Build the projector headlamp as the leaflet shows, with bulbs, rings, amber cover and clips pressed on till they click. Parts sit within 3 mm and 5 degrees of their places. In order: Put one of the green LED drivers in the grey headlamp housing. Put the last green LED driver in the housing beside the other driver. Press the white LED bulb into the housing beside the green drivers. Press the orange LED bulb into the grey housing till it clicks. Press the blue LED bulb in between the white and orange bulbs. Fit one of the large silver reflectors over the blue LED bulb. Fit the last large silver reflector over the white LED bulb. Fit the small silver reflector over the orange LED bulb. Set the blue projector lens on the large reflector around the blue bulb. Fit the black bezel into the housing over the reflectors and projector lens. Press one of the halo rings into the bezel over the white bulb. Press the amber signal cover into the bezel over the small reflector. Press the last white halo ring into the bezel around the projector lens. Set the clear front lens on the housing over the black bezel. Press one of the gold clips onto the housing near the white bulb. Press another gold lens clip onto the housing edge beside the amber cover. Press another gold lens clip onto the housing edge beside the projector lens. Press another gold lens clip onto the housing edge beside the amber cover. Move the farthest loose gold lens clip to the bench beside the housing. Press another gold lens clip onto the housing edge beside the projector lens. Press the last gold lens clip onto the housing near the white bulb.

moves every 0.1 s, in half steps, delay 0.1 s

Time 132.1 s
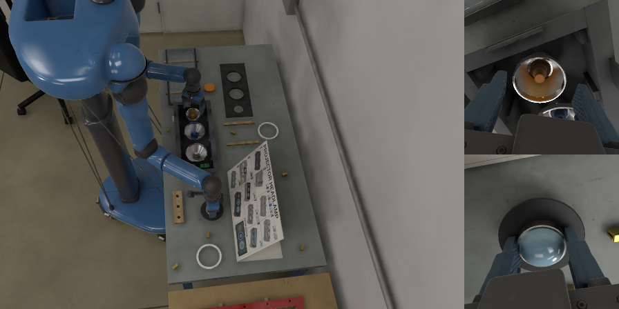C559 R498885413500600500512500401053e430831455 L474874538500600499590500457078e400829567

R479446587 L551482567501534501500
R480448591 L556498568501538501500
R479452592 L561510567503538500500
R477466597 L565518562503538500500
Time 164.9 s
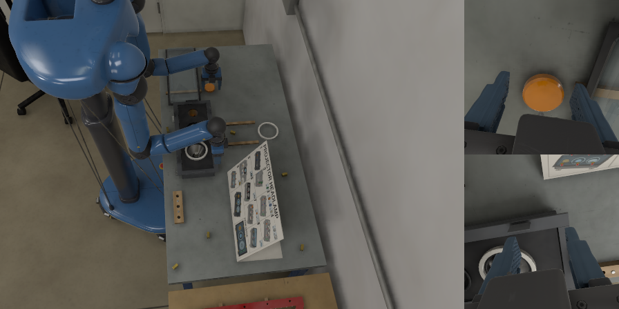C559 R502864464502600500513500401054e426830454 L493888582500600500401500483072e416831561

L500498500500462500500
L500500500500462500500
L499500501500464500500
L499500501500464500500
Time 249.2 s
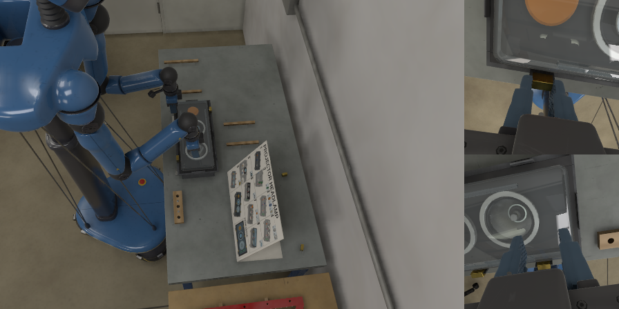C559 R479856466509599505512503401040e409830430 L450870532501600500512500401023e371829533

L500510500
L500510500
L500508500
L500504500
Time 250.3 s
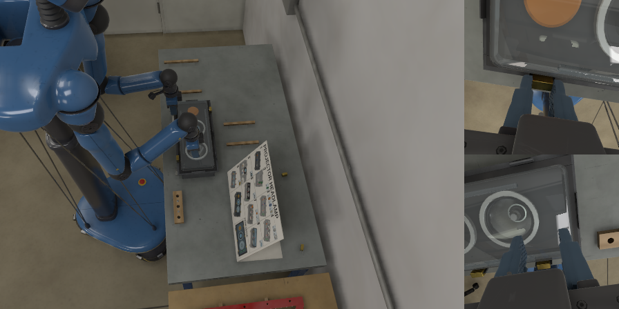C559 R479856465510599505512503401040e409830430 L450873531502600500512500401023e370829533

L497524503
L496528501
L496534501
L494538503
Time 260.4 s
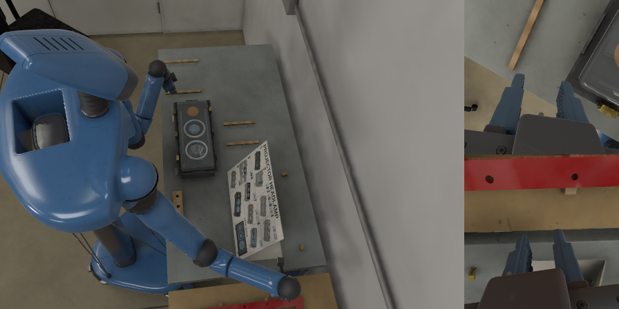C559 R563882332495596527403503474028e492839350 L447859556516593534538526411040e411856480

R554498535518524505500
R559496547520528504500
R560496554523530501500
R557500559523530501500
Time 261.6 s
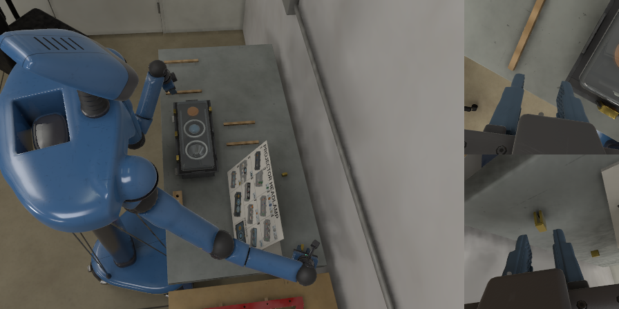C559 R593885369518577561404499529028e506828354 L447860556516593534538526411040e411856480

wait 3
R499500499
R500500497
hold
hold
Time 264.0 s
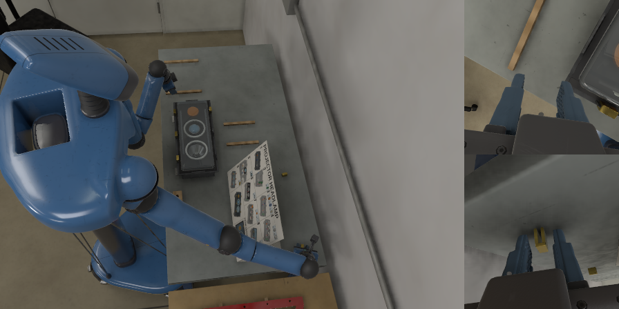C559 R594893373513581558402500521028e512823357 L447859556516593534538526411040e411856480

hold
hold
hold
hold
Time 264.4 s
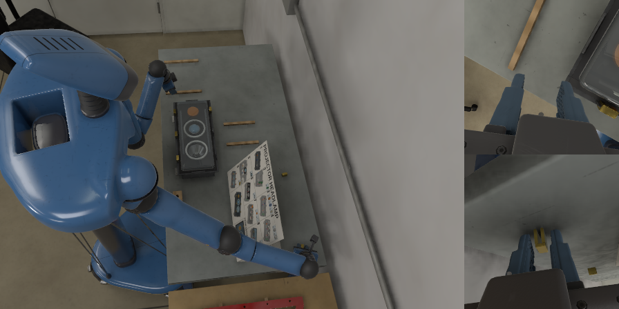C559 R594893373513581558402500521011e512822357 L447860556516593534538526411040e411856480

hold
hold
hold
R500470500
R500440503
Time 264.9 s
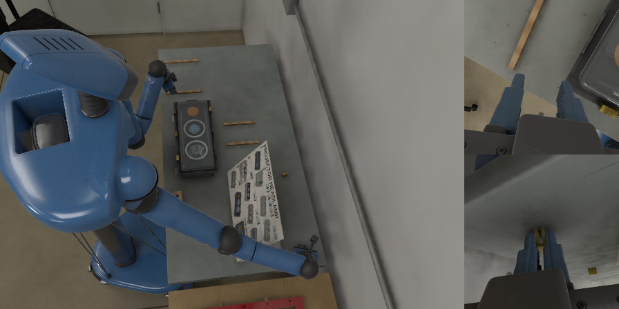C559 R594891373513581557402501521010e511824357 L447860556516593534538526411040e411856480

R494416511
R488400522
R484394530
R481396536
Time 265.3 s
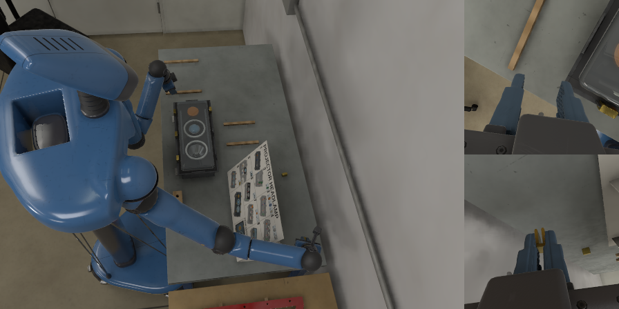C559 R593873376513581557402501521010e507829359 L447859556516593534538526411040e411856480

R481396539501498501500
R481396536
R481396536501498501500
R480398537
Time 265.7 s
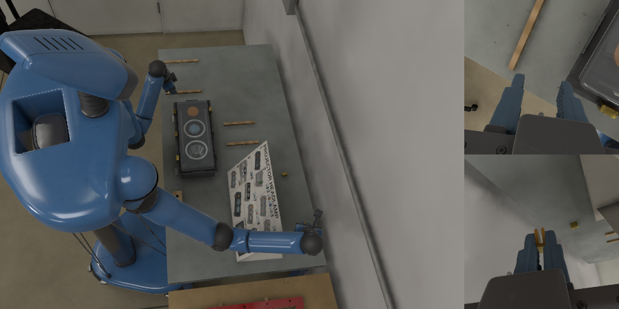C559 R588848385512581557402501520010e507829363 L447860556516593534538526411040e411856480

R478406539500504492500
R475418547499510482500
R460436560500510479500
R447448573501508480500
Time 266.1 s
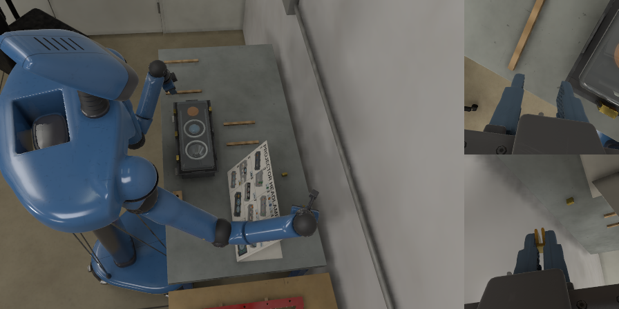C559 R582830395524579556404511526010e505832368 L447859556516593534538526411040e411856480

R440454576502506482500
R436458575504502483500
R427466572504500483500
R422476569503498486500
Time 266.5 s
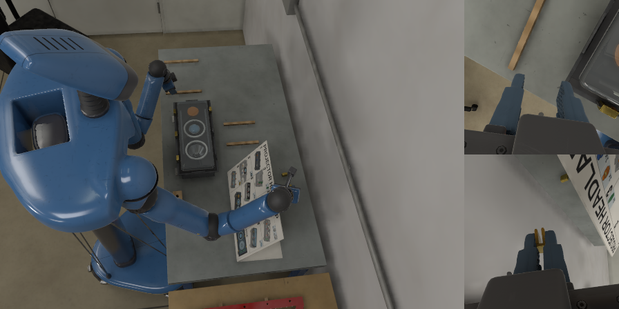C559 R569822410536575556407523529010e498838374 L447860556516593534538526411040e411856480

R416492563503492489500
R412512555502486493500
R414538546500482500500
R418560537497476506500
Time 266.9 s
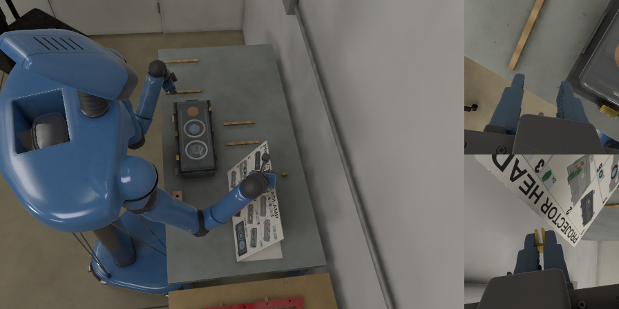C559 R548823424536572560407529521010e483847380 L447860556516593534538526411040e411856480

R419574530495474510500
R421580526495472513500
R424584521494470514500
R426586516492470515500
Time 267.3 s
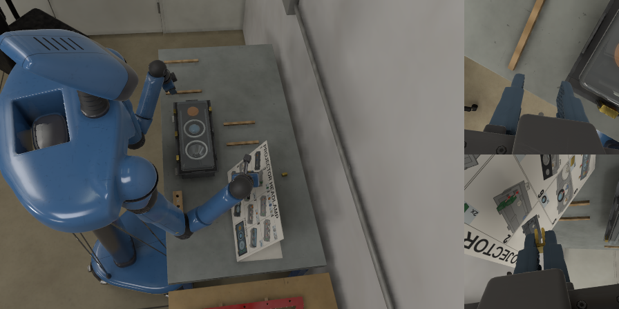C559 R533838429520576562403523503010e471852380 L447859556516593534538526411040e411856480

R426586511492470515500
R426588508494470517500
R425588506494470517500
R423586505492470515500
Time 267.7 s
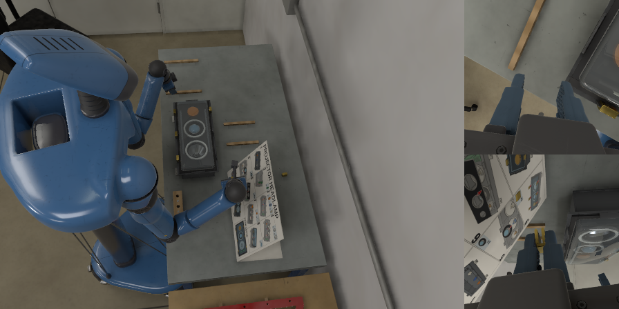C559 R515860432493580559403509477010e454856376 L447860556516593534538526411040e411856480

R425584501494470514500
R425584498495470513500
R428584498497474508500
R435582497499480501500
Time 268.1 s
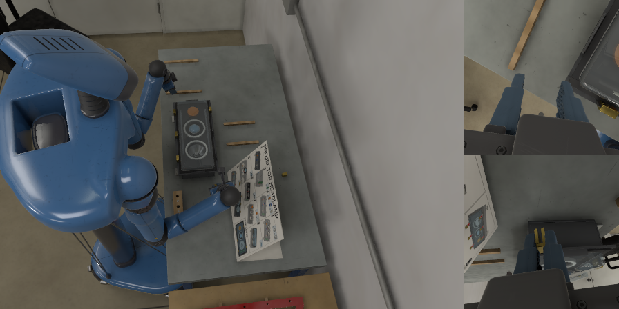C559 R500877432475581553409500458010e446857374 L447860556516593534538526411040e411856480

R455572495500488500500
R476558497500494500500
R492534500
hold
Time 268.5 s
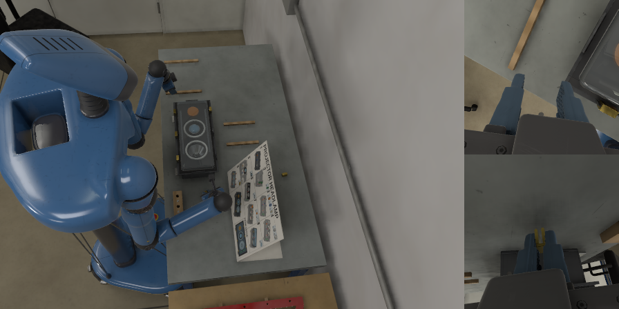C559 R491892432471581551413500451010e436856370 L447859556516593534538526411040e411856480

hold
hold
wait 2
R500502500
R500506500
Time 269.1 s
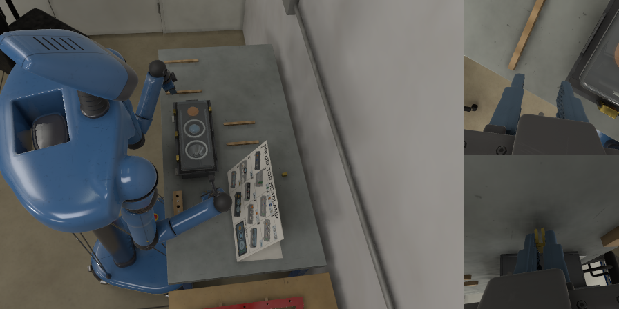C559 R491892432471581551413500451010e436856370 L447859556516593534538526411040e411856480

R500510500
R500510500
hold
hold
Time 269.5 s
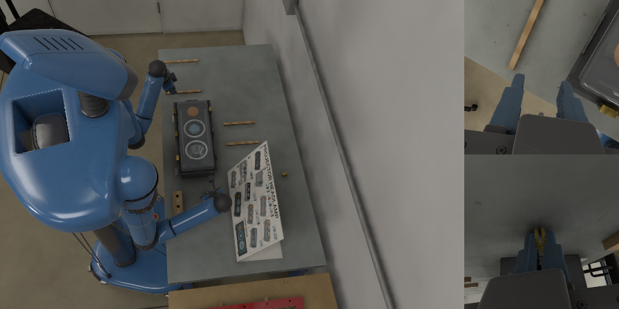C559 R492893432471581551413500451010e436856370 L447859556516593534538526411040e411856480

R500502500500500500512
hold
hold
hold
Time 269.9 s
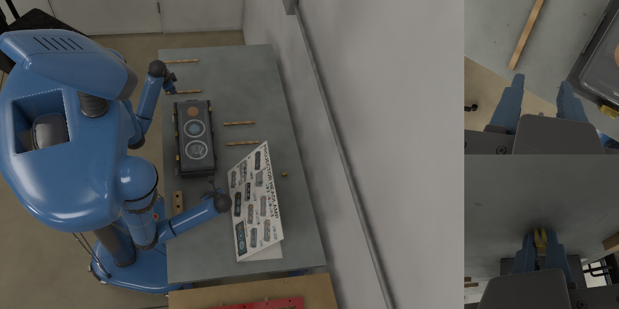C559 R492894432471581551413500451021e436856370 L447860556516593534538526411040e411856480

R500490500 L510498502499498499500
R500468500 L534498510497490497500
R497450497499500499500 L561496517497482494500
R495444488497502497500 L588494520495476491500
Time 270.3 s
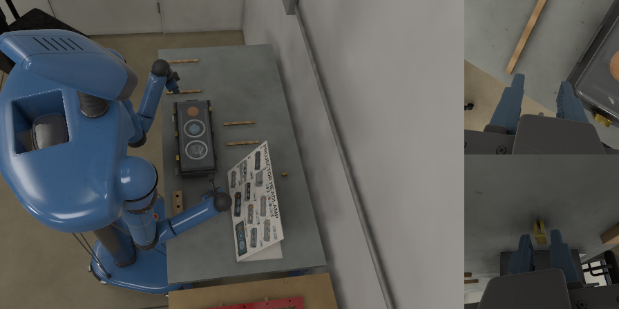C559 R491889432471581551413500451022e437856370 L452859557516593534543525413040e412856483

R493450474493502493500 L601494516491474487500
R489464453488502487500 L600492509489474485500
R489478437484504482500 L594492499488474484500
R495486432481506479500 L588492490488474484500
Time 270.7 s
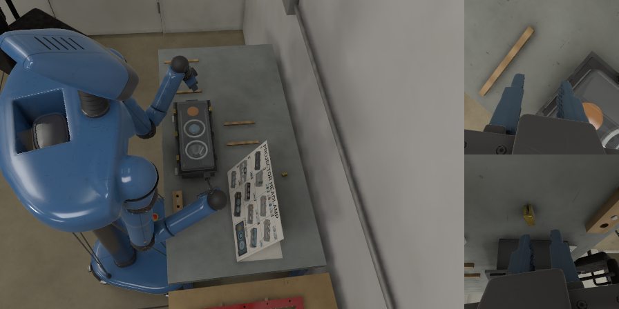C559 R489879422481587544412505453022e431856368 L476858560519593530564512424040e424853494

R503486435481506476500 L583492484487476485500
R516486437480506475500 L579492477485478487500
R528486439479504474500 L577494468484478485500
R542484445476502473500 L574494462482476486500
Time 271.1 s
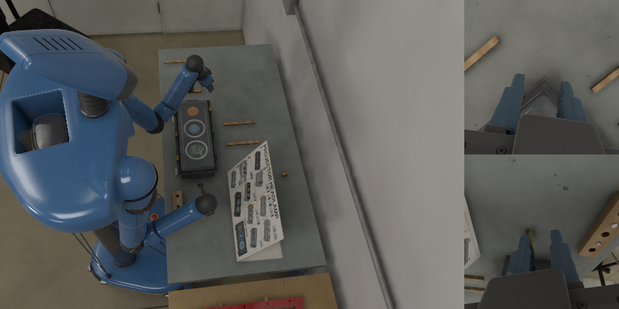C559 R492877410497594533412513455022e425855366 L492857556523594525575499434040e431850497

R555482450476502473500 L570494455484476488500
R570482458476502476500 L568492447484476488500
R575484467477500478500 L562492438484476488500
R569486478481500482500 L558494431482474489500
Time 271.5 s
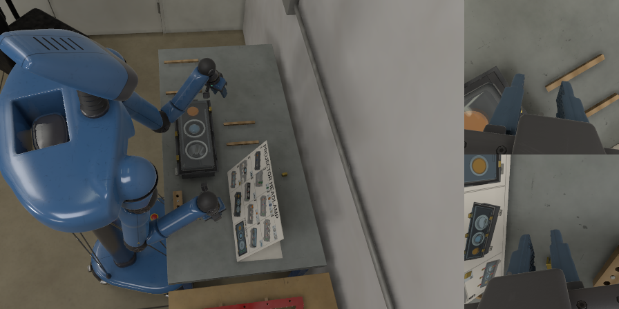C559 R507872399518597514415523453022e431856369 L509855543528594517586483453040e440848497

R550490487486500488500 L557494423482472489500
R524494494 L554492413483470491500
L545492413485472492500
L535494425489478494500
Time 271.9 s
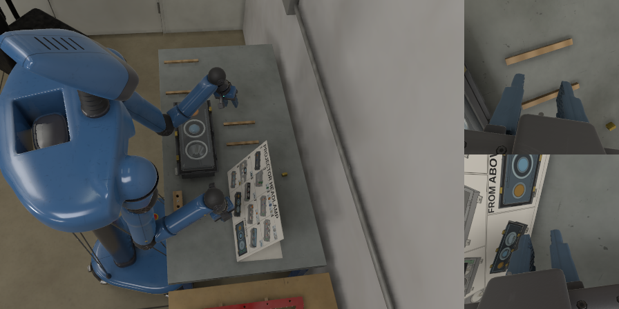C559 R514871397523597508416524451022e436856370 L520854527531594513592473473040e443847493

L522496447494484497500
L511498476496492498500
L503498494
hold
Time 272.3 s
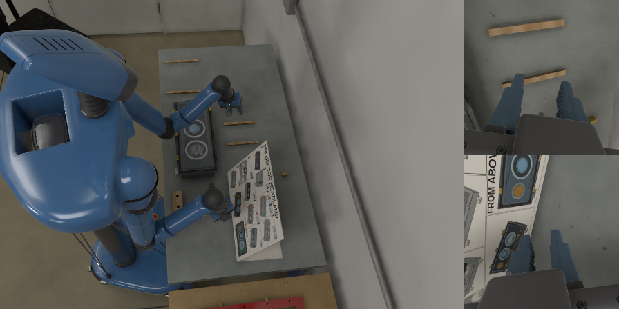C559 R513871397523597508416524451022e436856370 L524853518532594512594470483040e446847489

hold
B501500497
B504500484
B509499466
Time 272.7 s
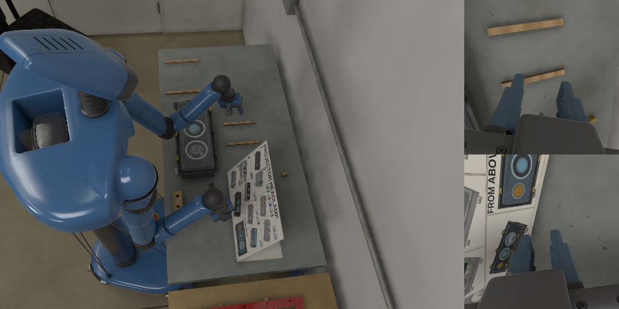C559 R513871395523597508415524453022e435856370 L526853516533594511593469481040e447847489

B512499452
L504502499501500501500 B514499446
B513499448
L500500500 B511499460
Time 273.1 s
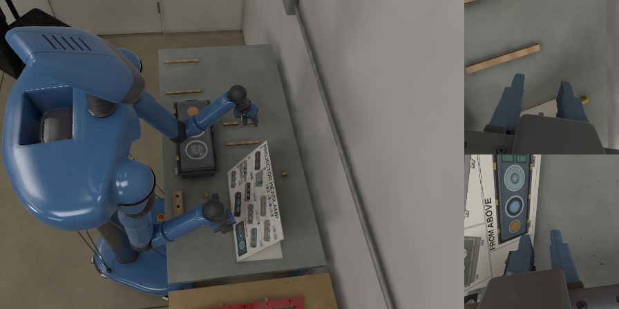C559 R515871382524597505410524465022e434856368 L543853500534594507590470469040e459847484

B505500479
hold
hold
hold
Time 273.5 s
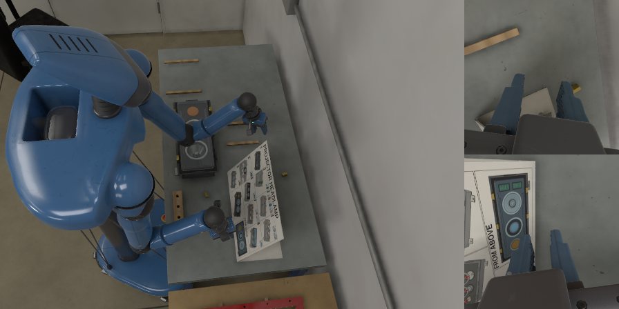C559 R514871377524597504408524470022e433856367 L550853493534594505588470464040e468847481

hold
hold
hold
hold
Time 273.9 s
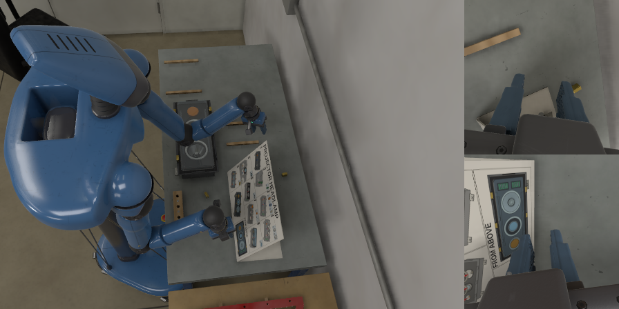C559 R514871377524597503408524470022e432856367 L550853493534594505588470464040e467847481

hold
hold
L503498500
L521492502496494501500
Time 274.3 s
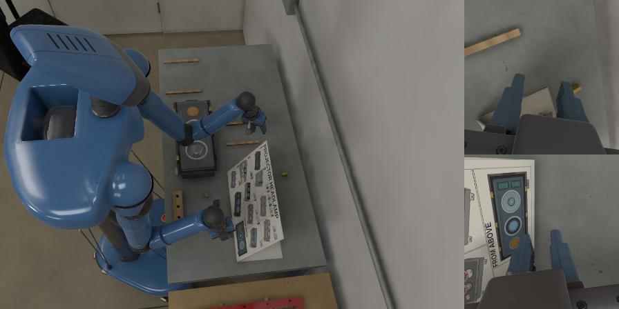C559 R514871377524597503408524470022e432856367 L550853493534594505588470464040e467847481

L542488505493488504500
L558492501488482508500
L567498496485478513500
L561504490484478518500
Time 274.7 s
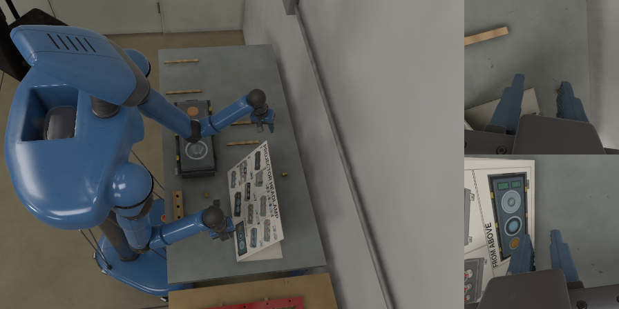C559 R514871377524597503408524470022e432856367 L560852494529596502593472476040e475842482

L552508485482480519500
L542516481484482515500
L537526475485482513500
L537548464482482513500
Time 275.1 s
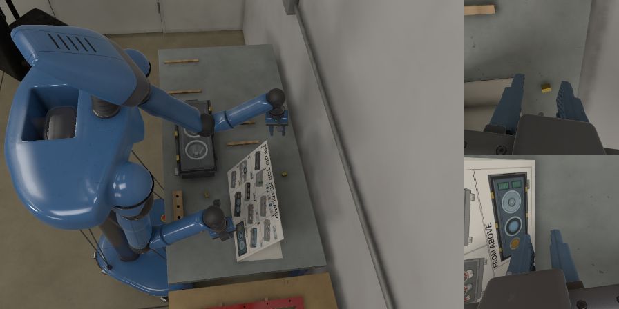C559 R514871377524597503408524470022e432856367 L572856489515598492599484495040e490830484

L539564454480480510500
L534572445480478510500
L527572438478480509500
L522570432480482508500
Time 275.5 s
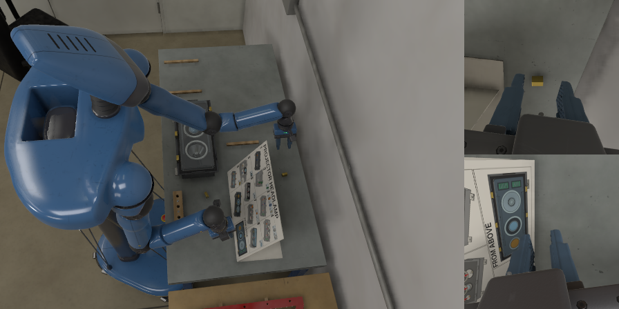C559 R514871377524597503408524470022e432856367 L579869479509598480599493510040e494826483

L516564431481482506500
L509552438484486504500
L505536455489490502500
L501518475493494501500
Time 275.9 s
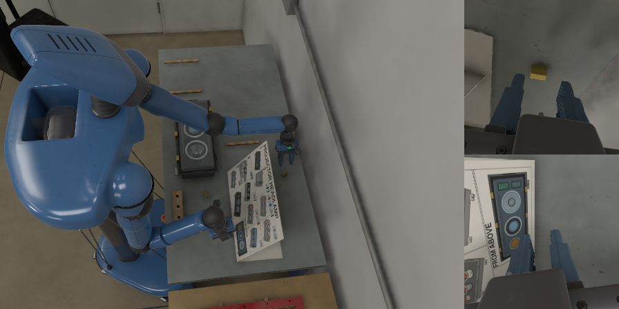C559 R514871377524597503408524470022e432856367 L582882466507595469598500522040e497824480

L500506492
hold
hold
L500516494500502500500
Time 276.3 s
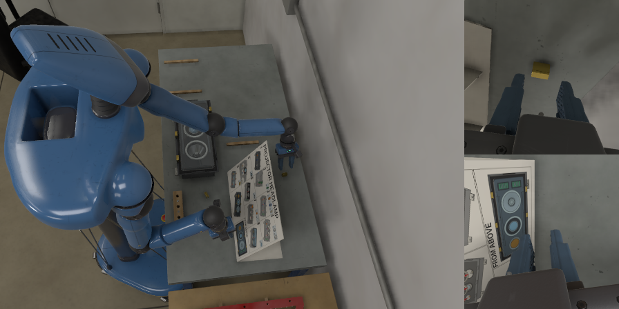C559 R514871377524597503408524470022e432856367 L582883463508594467597500524040e497823479

L501532489
L501538489
L500534494
L501520499
